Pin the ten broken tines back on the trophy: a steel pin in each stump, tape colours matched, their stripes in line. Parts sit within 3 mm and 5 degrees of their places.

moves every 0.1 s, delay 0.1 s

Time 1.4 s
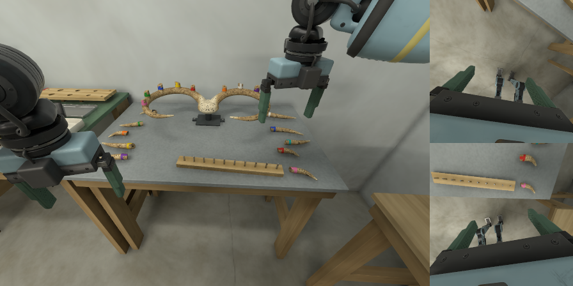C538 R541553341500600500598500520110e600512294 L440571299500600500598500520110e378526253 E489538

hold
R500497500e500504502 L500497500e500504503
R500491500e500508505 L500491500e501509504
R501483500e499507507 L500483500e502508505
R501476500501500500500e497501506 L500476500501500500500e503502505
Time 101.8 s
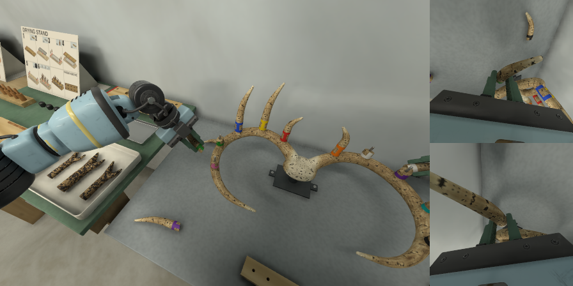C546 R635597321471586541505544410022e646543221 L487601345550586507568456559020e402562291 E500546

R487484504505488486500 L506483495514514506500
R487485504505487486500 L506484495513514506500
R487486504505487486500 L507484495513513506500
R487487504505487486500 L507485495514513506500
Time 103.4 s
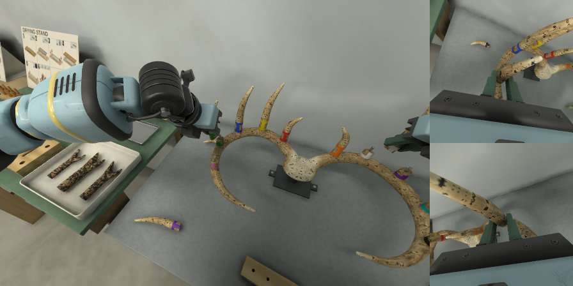C546 R614582328506580559591520463022e645542226 L499582341539581544589480459020e404546294 E500546

R488498505505488486500 L509495501514513506500
R487499505504489488500 L508497501512511505500
R488499504503492490500 L507498501509509504500
R492499503502495494500 L504499501506506502500
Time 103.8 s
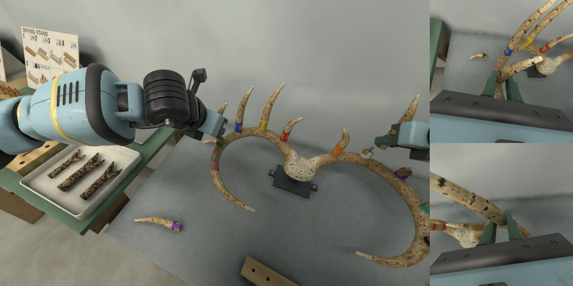C546 R609581330510575566598504480022e645543228 L502580341541575552581496442020e405545294 E500546

L502499500
hold
hold
hold
hold
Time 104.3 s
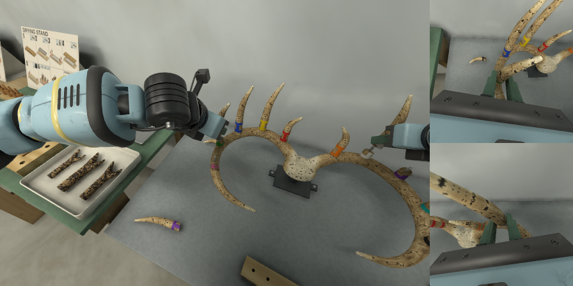C546 R607581330511574567599501483022e645543230 L503580341542574553579499438020e405545294 E500546

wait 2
R500500500500499500500 L501500501
R500500502 L502501503
R501501504 L502501505499501500500
R501501504 L502501505
R501503502 L501502503
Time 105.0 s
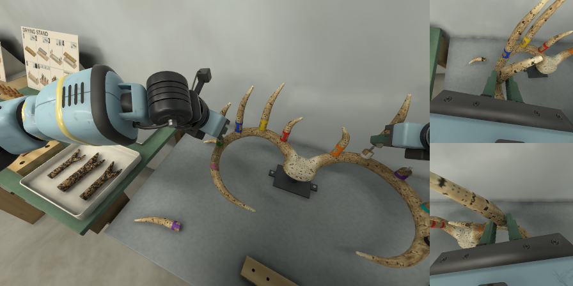C546 R608581331510574567599501484022e645543230 L504580343542574552578499438020e406545295 E500546

R500504500 L500504501
R500505500 L500505500
R500505500 L500505500
R500505500 L500506500
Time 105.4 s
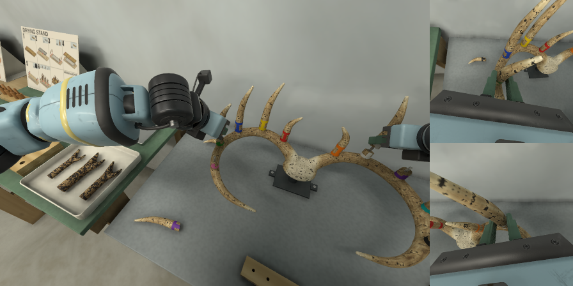C546 R608583332510574567599501484022e645544230 L504582343543574552578499438020e406546295 E500546

R500505500 L500505500
R500505500 L500505500
R500504500 L500505500
R500504500 L500505500
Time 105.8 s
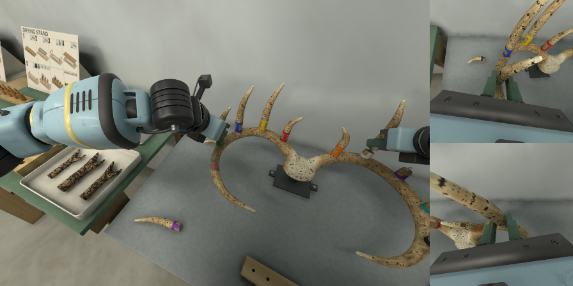C546 R608585332510574567599501484022e645544230 L504584343543574552578499438020e406547295 E500546

R500505500 L500505500
R500505500 L500505500
R500505500 L500505500
hold
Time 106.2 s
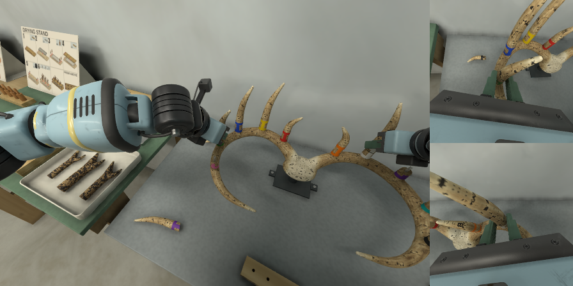C546 R608587332510574567599501484022e645544230 L504586343543574552578499438020e406548295 E500546

hold
hold
R500501500500499500519 L500502500500500500521
hold
R500501500500500500500
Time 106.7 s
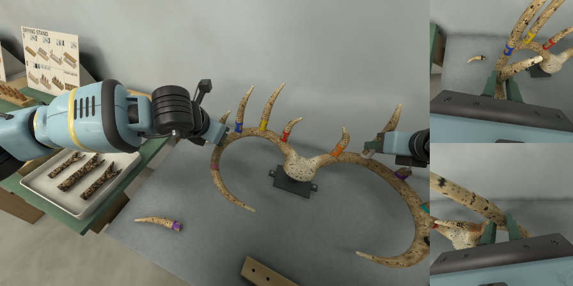C546 R608587332510573567599501484022e645544230 L504586343543574552578499438021e406549295 E500546

hold
R499497497 L499497498
R498489490 L494489493
R498481482500501500500 L489482487499499500500
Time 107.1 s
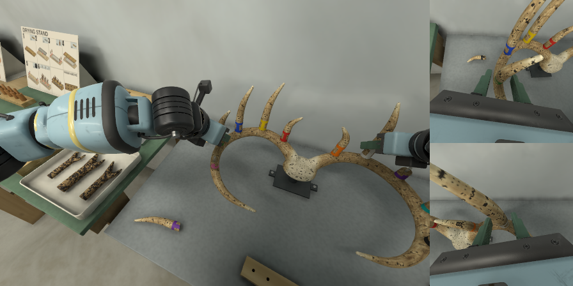C546 R608587331510574567599501484041e645544230 L504587343543574552578499438041e406549294 E500546

R498478477499503503500 L487478483497498500500
R499480476497506507500 L486480482494495499500
R501486475495509510500 L486486484490492497500
R503493473494510513500 L487492486488490496500
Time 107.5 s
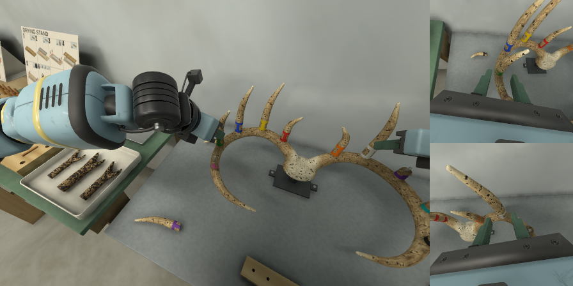C546 R607579322510575565598505480041e646542223 L499578337541576551581496441041e401544293 E500546

R505497472494511514500 L487497486487489496500
R507499471494512514500 L487500486486488497500
R507501470494512514500 L487503486486488496500
R507503469494511514500e497500469 L488504486486489496500
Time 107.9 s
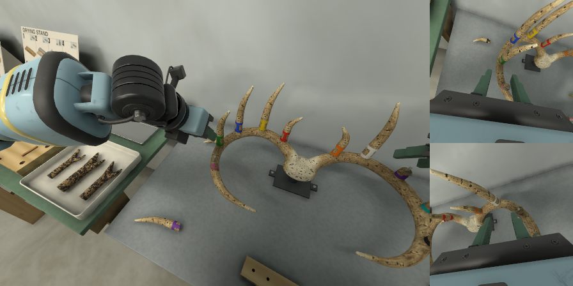C546 R609577310504582557590521463041e646540213 L493576330538582542588481457041e397543291 E500546

R507504469493511514500 L487507486486489496500
R508505469493511514500 L487508487486489496500
R508507468493511514500 L487511487486488496500
R507508468494512514500 L487512487486488497500
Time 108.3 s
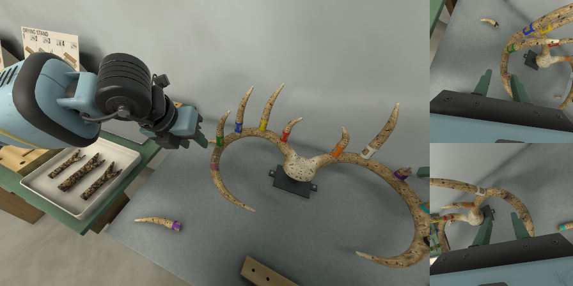C546 R612578297496587549577534446041e644540199 L487579325537588531592469478041e393545289 E500546

R506509468494512514500 L487513486487489497500
R506510467494512514500e487502466 L486514486487489496500
R506512467494511513500e486504467 L486515487486489496500
R505513467494512513500 L487516487486488496500
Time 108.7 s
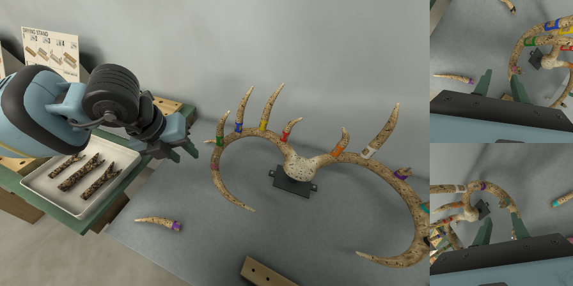C546 R615582283486589543557543430041e639540184 L482584319538591519592461501041e388548285 E500546

R504515467494512513500 L487517488486488496500
R503516467494512513500 L488519488486489496500
R503517467494512513500 L488518489487489496500
R503518468494513513500e479503472 L489518489487488496500
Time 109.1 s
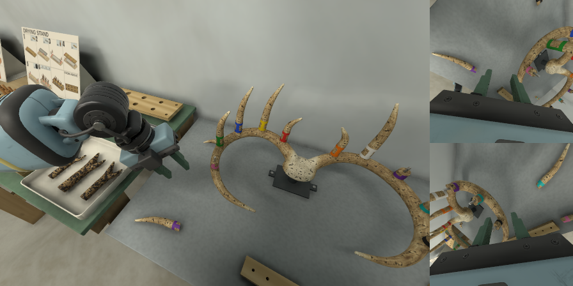C546 R617589269476589539535546418041e632540170 L476592314541591507588459525041e383553281 E500546

R502519468494513513500e479505475 L490517489486488496500e489508489
R500520469494513513500 L490517490486489496500
R500520470495513513500 L491516492487489496500
R500521471495513513500 L492518491486489496500
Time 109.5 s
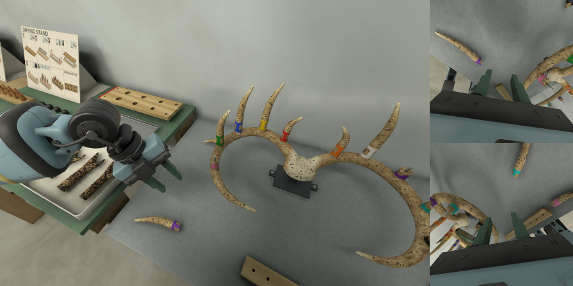C546 R617596255466586538510543410041e622541159 L472599309546589497579461547041e378556275 E500546

R500520472494513513500 L492515492486488496500
R500519474494513513500e487496490 L493515493486488496500
R500519476494512513500e492485494 L493515493487489496500
R500518477495512513500e496475499 L493515493487489496500
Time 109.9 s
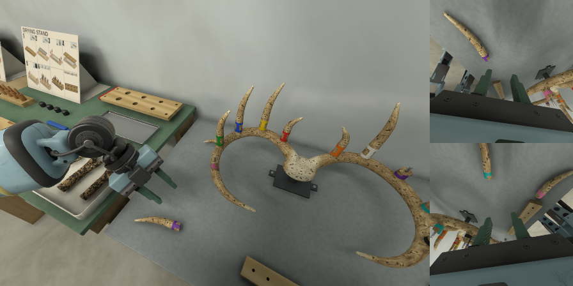C546 R617606242456581539481534408041e614538152 L468607305554583486565470570041e374562269 E500546

R500518477495513513500e499476503 L493516494486489496500
R500518477494513513500e499484501 L493517493486489496500
R500519478494513513500e501490502 L493517493487488496500
R500520477494512513500e504490505 L493518493486488496500
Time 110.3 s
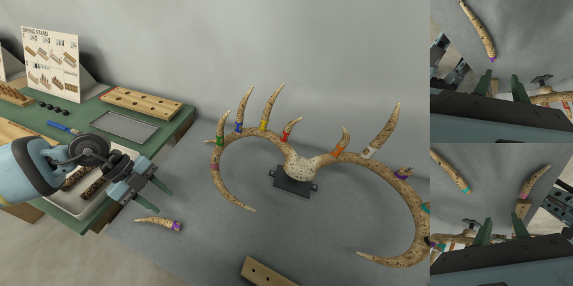C546 R617614232449575541458520411041e614531152 L465614302561577480550482584041e371565264 E500546

R500521475495512513500e506491507 L492520493486489496500
R501521476495511512500e508494508 L491520493488490497500
R501519479496509509500e508497508 L492518494491492498500
R500515484497506506500e507498507 L494515495494495498500
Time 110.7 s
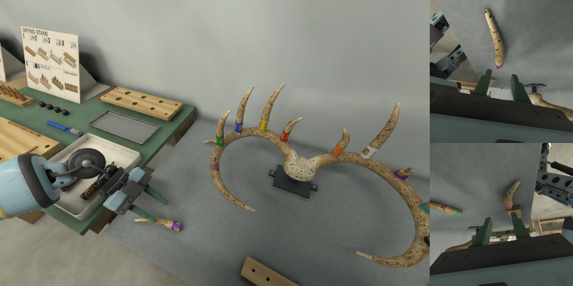C546 R617621223443569545442506419041e616529155 L462621299568570476537495593041e369568260 E500546

R500508491e504499504 L497508498497497499500
hold
R500500500500500500500 L500500500
hold
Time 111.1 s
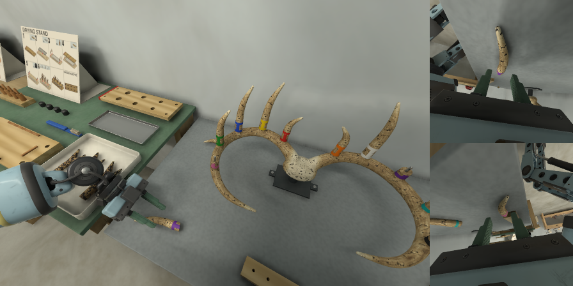C546 R617625218442567547438501422041e618528156 L460625298570567476532500595041e368569258 E500546

hold
R491508506500497500500e511499511 L511509497
R482516512500494500500e519502518 L521517494500500499500
R479519514499493500500 L526521493
R482517511499494500500 L522518494
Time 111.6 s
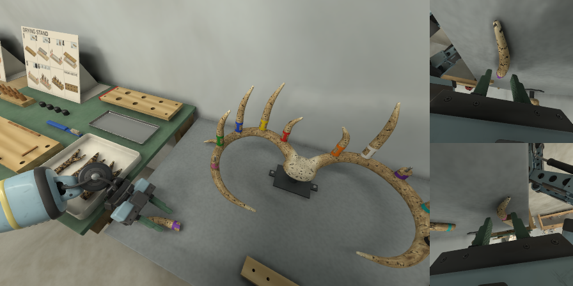C546 R612630221440567543442500418041e622529160 L466629296571567476532500595041e370572260 E500546

R489510506500496500500 L514511495
R496503502
R499501501500500500500 L499500500
R500501501
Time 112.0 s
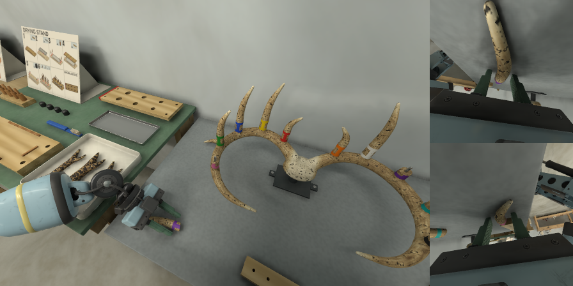C546 R610632223438567541445500416041e625531163 L470633295571567476532500595041e374575262 E500546

hold
hold
hold
R500500500500500500460 L500500500500500500460
hold
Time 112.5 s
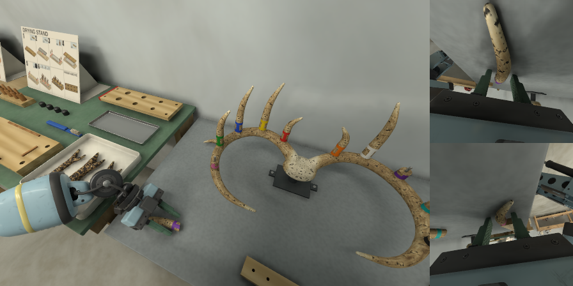C546 R609633223438567541445500416041e625531163 L470633295571567476532500595041e373575262 E500546

hold
L500500500
hold
hold
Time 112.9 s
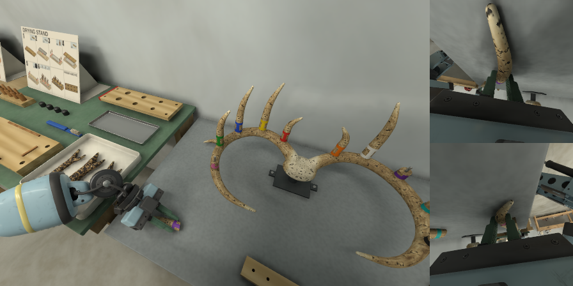C546 R609633223438567540445500416018e625531163 L470633295571567476532500595021e373575262 E500546

Re498503497
Re493508490
Re489514486
Re486516483
R500499499e486514484 L500499500
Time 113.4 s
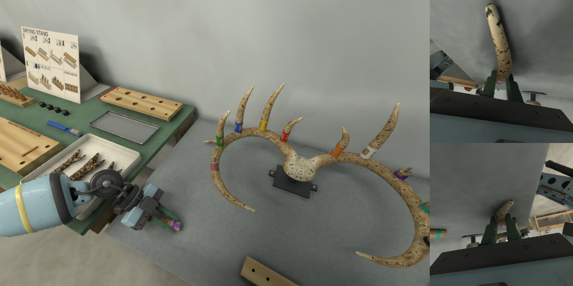C546 R609632223438567540445500416018e621536158 L470633295571567476532500595021e373575262 E500546

R500489500e491498491 L500496500
R500477501500498499500 L500491500
R498466507500493495500 L500486500
R496460516499488493500 L499483500501501501500
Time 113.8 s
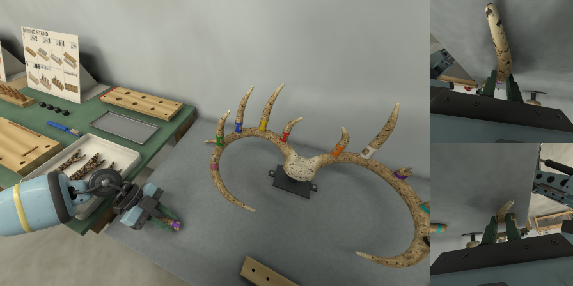C546 R610628223438568540446500416018e618534156 L470631295571567476532500595021e373574262 E500546

R494457523498485493500 L498479502502501503500
R492457528497484494500 L498477504503501505500
R490459531497485494500 L497476505504502506500
R487461532498485495500e513487522 L496476507504503506500
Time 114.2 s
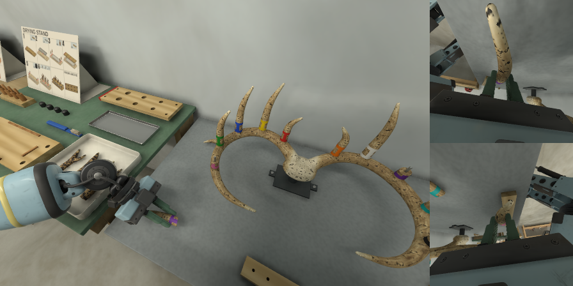C546 R607610232439575525464502407018e621520162 L469623296568570477533499594021e372570263 E500546

R486462534498485495500e515493523 L496476508504502506500
R485464536498485495500e519496529 L496476509505502506500
R483469538498486494500e523501536 L495476510505503507500
R480472540498486493500 L495476511505503507500
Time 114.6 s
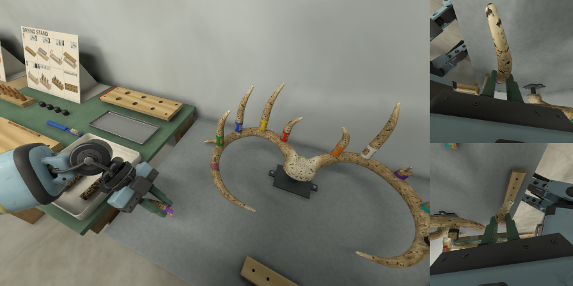C546 R602594247442581509486501401018e628515173 L468612299560577480536496593021e372564266 E500546

R478475541499486492500 L495477511504502507500
R476478542501487492500 L495477511504502506500
R474483540502488491500 L495477511505502506500
R472487538503488490500 L495478510505502506500
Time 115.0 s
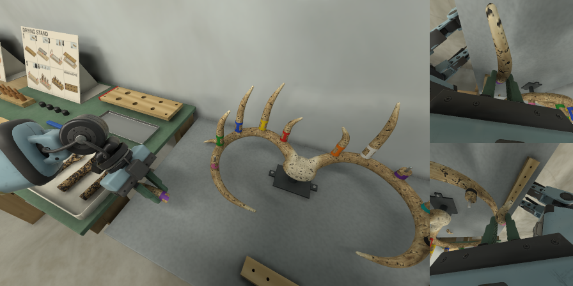C546 R593583264451587496507499400018e639519193 L465602304551584483540493591021e373558270 E500546

R472491534503489490500 L495480510504502506500e504484508
R473493530504491491500 L495482510503502505500
R473495528505493491500e497558571 L496483509503502505500
R469496528506492489500e485547578 L496482509504502505500
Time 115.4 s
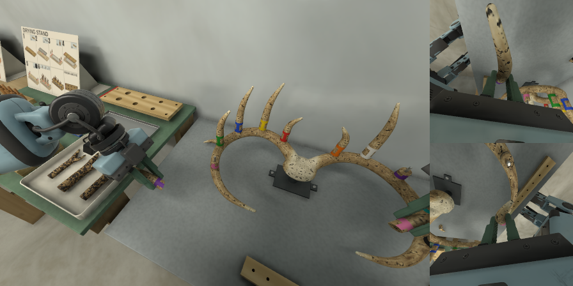C546 R581579279466594493523501403018e646539221 L463593308544589487544491589021e375552273 E500546

R463496530506491487500e474531584 L495479510504502506500
R459497530507490486500e465519582 L494477511504502506500
R458499528508490486500e457511575 L494476512505502506500
R457500524509491486500 L494476512505502506500
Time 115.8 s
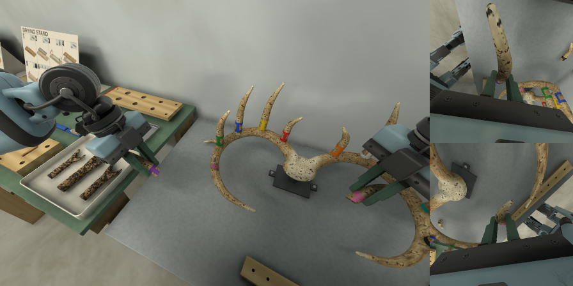C546 R566577291484599498536504407018e636553255 L461585313536593491547490587021e378547276 E500546

R457499521510491486500 L494476512505502507500
R457499520510491486500e449489550 L494477512505502507500
R457500519510491486500e451478542 L494477513505502506500
R458500518510491486500e452469535 L495476513505502506500
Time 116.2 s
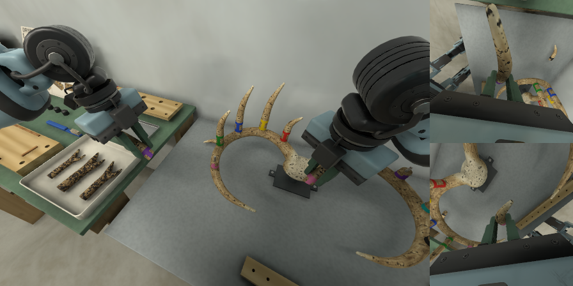C546 R546577302507599513551507414018e609550285 L458573319525597498552488585021e382539280 E500546

R458500516510491487500e453462528 L494476512504502507500
R458500516511492487500e452454522 L494476512504502507500
R459501515511492487500e450452516 L494476512505502506500
R458501515510491487500e444453511 L495477512505502506500
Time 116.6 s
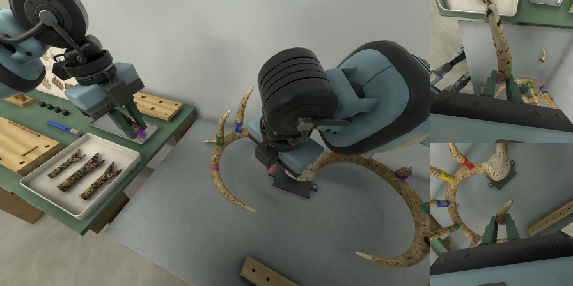C546 R530577308523593527561508421018e594538294 L456565323517598503555488583021e385534282 E500546

R457502516510491487500e440456505 L494478512505502507500
R455503516509491487500e434457498 L495481511504502506500
R455503515508491487500e432463492 L496484508503502504500e507485500
R460501513506492490500e442472488 L497486506503501503500e504482499
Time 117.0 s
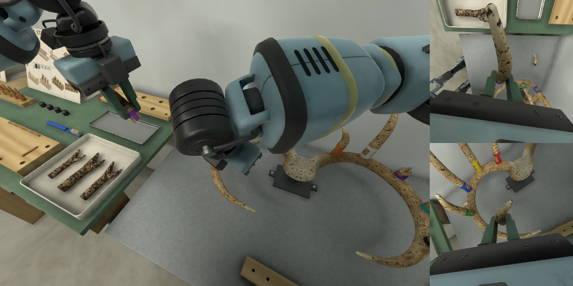C546 R512578315536582544572505431018e568518296 L454555328508599509558488580021e389527284 E500546

R470502508504494493500e457483489 L498490505502501502500e503486498
R483502504502496496500e476492493 L500495503
Re491497497 L500498501500500501500
hold
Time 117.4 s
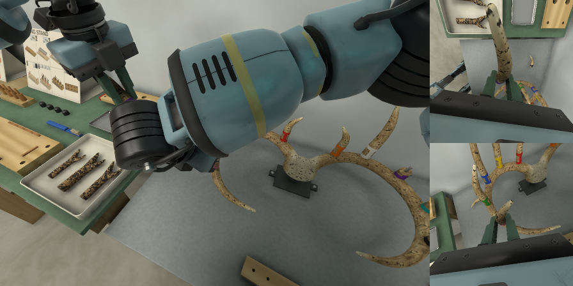C546 R499579320542574553579500438018e548510292 L453551331505599511560488579021e390522283 E500546

hold
hold
hold
hold
R500500501
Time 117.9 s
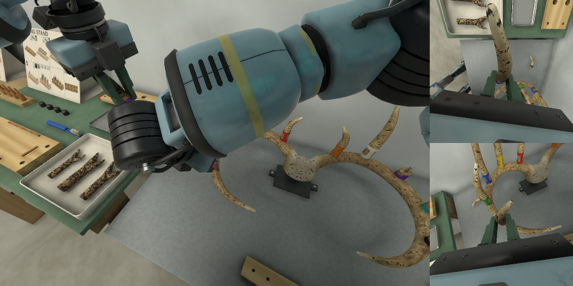C546 R499579320541574553579500438018e548509292 L453551331505599511560488579021e390522283 E500546

R501500503500499500500
R502500505500497499500
R502501505500497499500
R501503503501498500500
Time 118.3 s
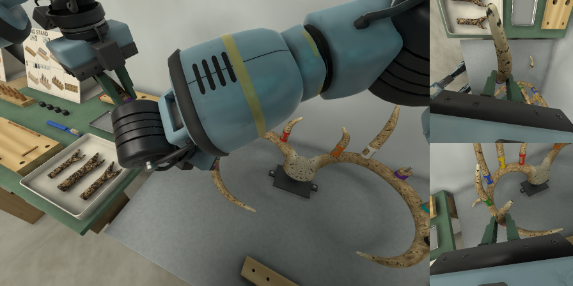C546 R499579321541573554580500441018e549509292 L453551331505599511560488579021e390522283 E500546

R501505501 L500500500
R500505500
R500505500
R500506500
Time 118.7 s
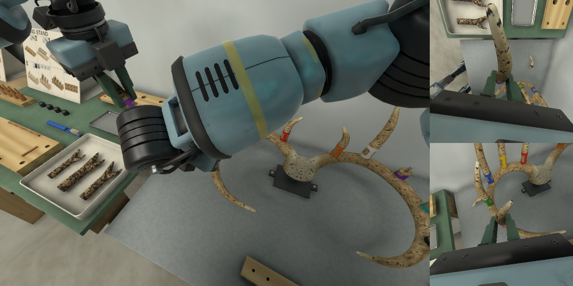C546 R500581322540573555581500441018e549510293 L453551331505599511560488579021e390522283 E500546

R500506500
R500506500
R500505500
R500505500
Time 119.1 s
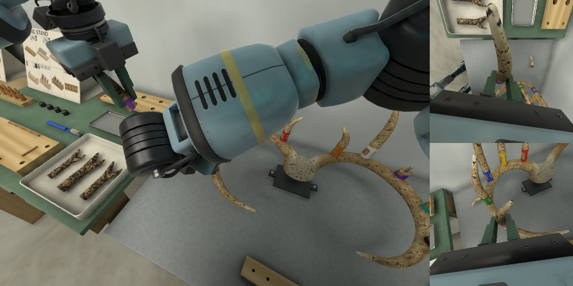C546 R500584322540573555581500441018e548512293 L453551331505599511560488579021e390522283 E500546

R500505500
R500506500
R500505500
hold
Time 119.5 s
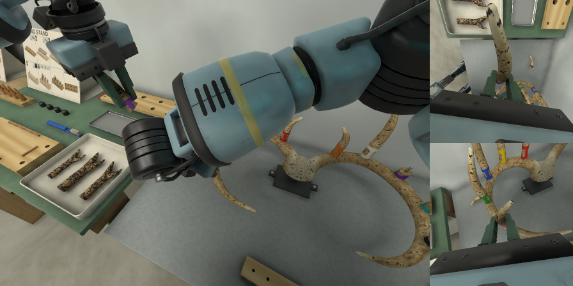C546 R500586322540573555581500441018e548513294 L453551331505599511560488579021e390522283 E500546

hold
hold
R500501500499500500523
hold
hold
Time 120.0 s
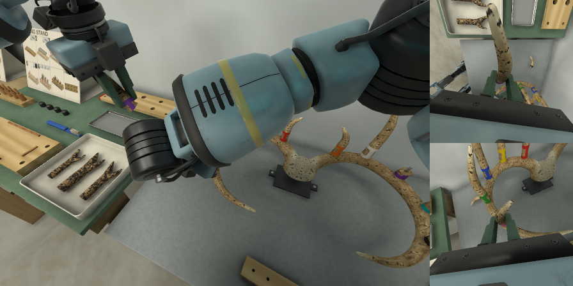C546 R500586322540573555581500442025e548513294 L453551331505599511560488579021e390522283 E500546

hold
R499498498
R495490492
R490482486
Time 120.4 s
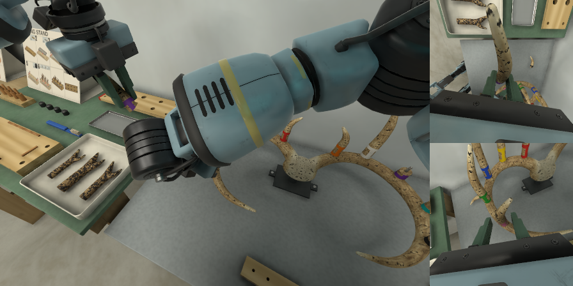C546 R500586321540574555581500441041e548513294 L453551331505599511560488579021e390522283 E500546

R487476480499501501500
R491475477497501504500
R503477476494502508500
R516482477491503511500
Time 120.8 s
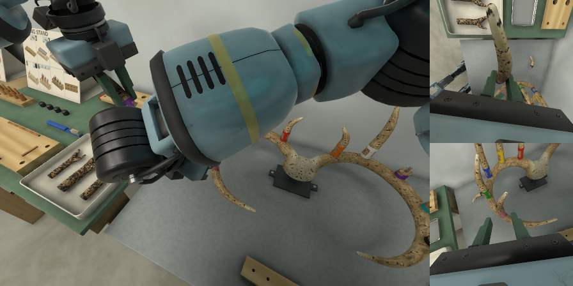C546 R495577314538575553581501441041e547508291 L453551331505599511560488579021e390522283 E500546

R527489479489504513500
R534495482489505514500
R539500485489505514500e562505498
R541504488488505513500
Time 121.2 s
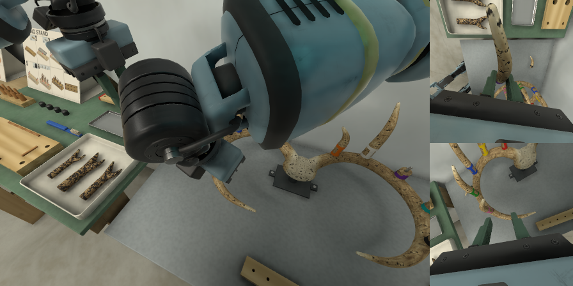C546 R505571304526588540576507436041e566507292 L453551331505599511560488579021e390522283 E500546

R542507491488505513500
R542510494489505513500
R540510496489504512500
R536509496490504512500
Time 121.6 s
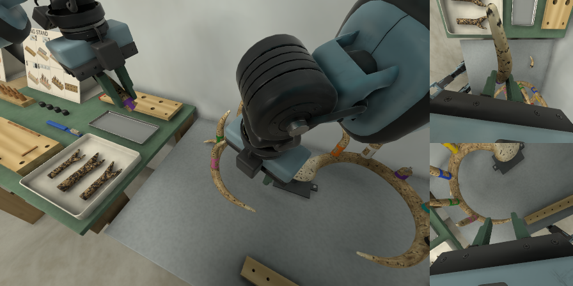C546 R523574300509597523570510429041e594513288 L453551331505599511560488579021e390522283 E500546

R529508498492503509500e544517478
R520506499495502506500
R509503500
hold
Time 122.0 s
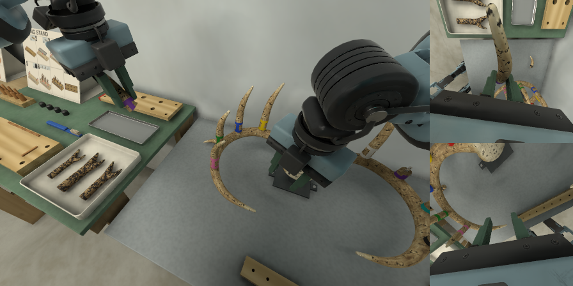C546 R535577299496599511565511425041e613522280 L453551331505599511560488579021e390522283 E500546

R500500500
R500500500499500500500
hold
hold
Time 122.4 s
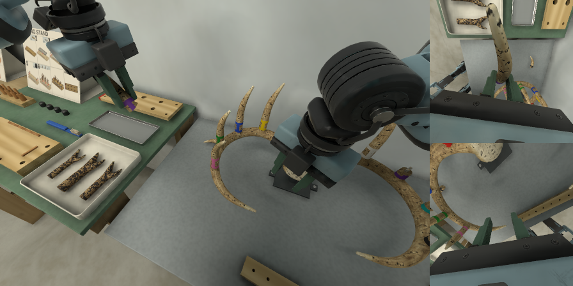C546 R536578299495599511565511425041e614522279 L453551331505599511560488579021e390522283 E500546

B500500499
B500499493
B500498482
B500498471
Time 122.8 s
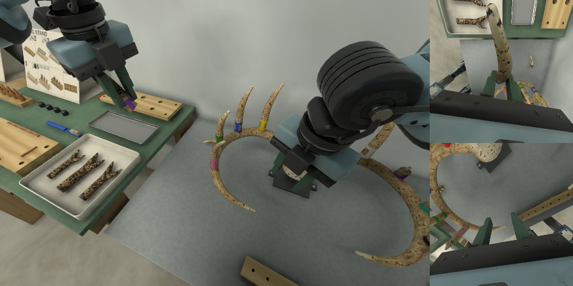C546 R536578299495599510565511425041e614522279 L453551331505599511560488579021e390522283 E500546

B500497460
B500496450
B500495441
B500494434
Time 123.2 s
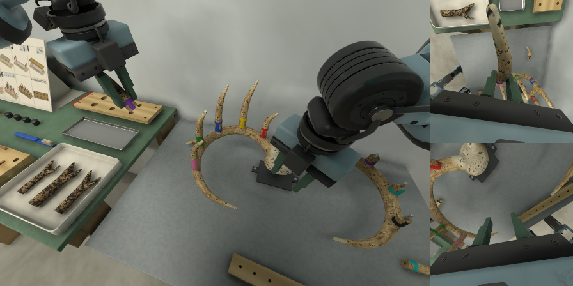C546 R536578299495599510565511425041e614522279 L453551331505599511560488579021e390522283 E500546

B499493429
B499493424
B499494421
B500494420
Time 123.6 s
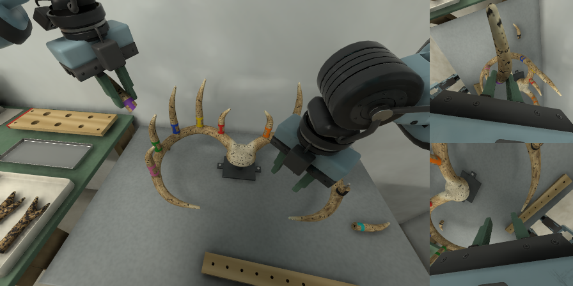C546 R536578299495599510565511425041e614522279 L453551331505599511560488579021e390522283 E500546

B500493421
B500493422
B499494426
B499494431
